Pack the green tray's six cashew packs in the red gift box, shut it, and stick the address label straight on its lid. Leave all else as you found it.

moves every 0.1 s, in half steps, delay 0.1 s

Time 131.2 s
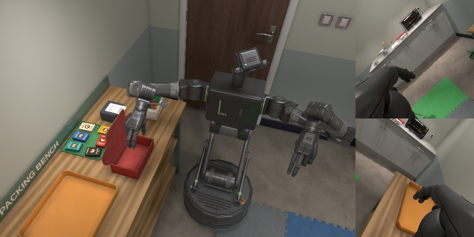C545 R457746464495599485456485411090t515494625i524599625m506600625r490540566l478539560e451745549 L617725413491598482547520586096t515512623i524394624m506394625r490460566l479461560e691738455

R400488534503518497500
R397492533503520497500
R396496529503520497500
R392504526504524494500
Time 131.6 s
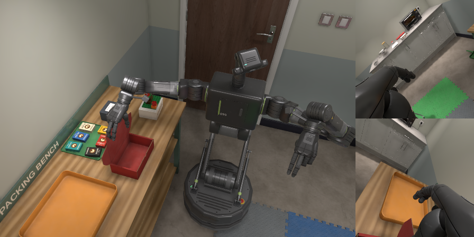C545 R435743472496599488445488418090t515494625i524599625m506600625r490540566l478539560e451745554 L617725413491598482547520586096t515512623i524394624m506394625r490460566l479461560e691738455

R393512524504526494500
R395522521504528494500
R398532518505532492500
R403546520505536492500e499504526
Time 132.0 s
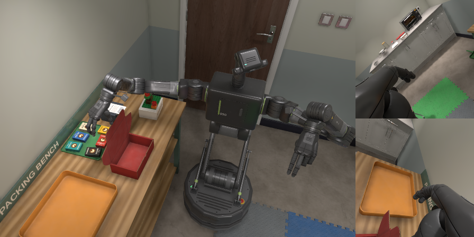C545 R413745478499600491430493429090t515494625i524599625m506600625r490540566l478539560e451745554 L617725413491598482547520586096t515512623i524394624m506394625r490460566l479461560e692738455

R412558523505536492500e501506530
R427568534503536492500e500512545
R443576541503538492500
R459584554502536495500
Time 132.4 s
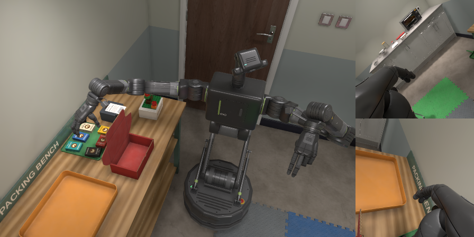C545 R395756485505600493415501448090t515494625i524599625m506600625r490540566l478539560e451746554 L617725413491598482547520586096t515512623i524394624m506394625r490460566l479461560e692738456

R474584561503532497500
R487582571503530497500
R494578575501528497500
R502574578502526499500
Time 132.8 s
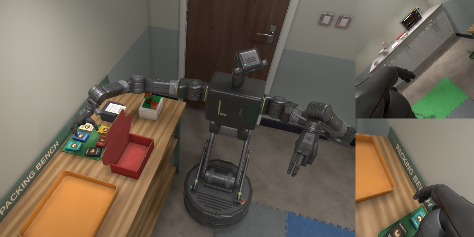C545 R388775500506600494404505473090t515494625i524599625m506600625r490540566l478539560e452750570 L617725413491598482547520586096t515512623i524394624m506394625r490460566l479461560e692738456

R508572578504524499500
R514572580504522499500
R514572580504522500500
R516570582503522501500e538484582
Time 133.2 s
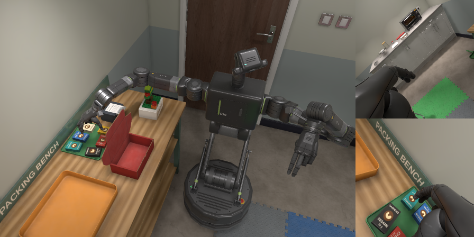C545 R389788516506600494401505488090t515494625i524599625m506600625r490540566l478539560e456748582 L617725413491598482547520586096t515512623i524394624m506394625r490460566l479461560e692738455

R519570583504522500500
R521570582504524500500
R520570580505526502500
R519566572506528504500
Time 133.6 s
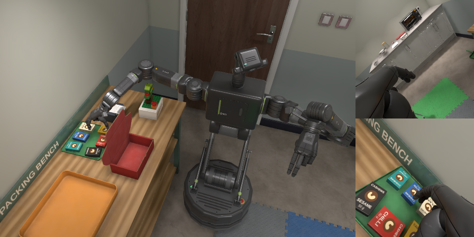C545 R393804536503600496400503508090t515494625i524599625m506600625r490540566l478539560e464744597 L617725413491598482547520586096t515512623i524394624m506394625r490460566l479461560e692738456

R519560561508528503500
R515548539507524502500
R508532516504516500500
R504516500
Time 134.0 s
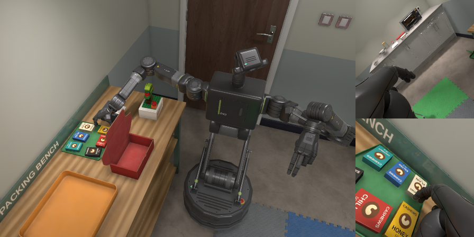C545 R396814547500600499403500524090t515494625i524599625m506600625r490540566l478539560e466743600 L617725413491598482547520586096t515512623i524394624m506394625r490460566l479461560e692738456

R502506495502502499500
hold
hold
hold
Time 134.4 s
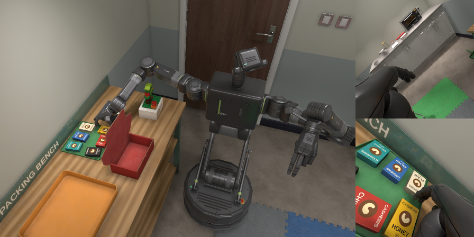C545 R396816548500600500404500528090t515494625i524599625m506600625r490540566l478539560e465743599 L617725413491598482547520586096t515512623i524394624m506394625r490460566l479461560e692738456

hold
R502502493
R503504490
R502504489
R503504490
R502502493
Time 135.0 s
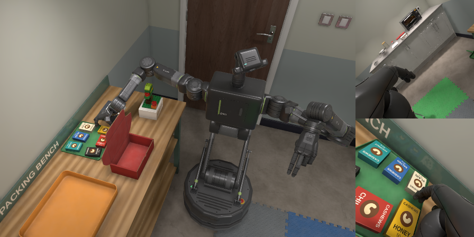C545 R396816547500600500404500528090t515494625i524599625m506600625r490540566l478539560e465743598 L617725413491598482547520586096t515512623i524394624m506394625r490460566l479461560e692738456

hold
hold
R502514495500502500500
R502526495
R502532495
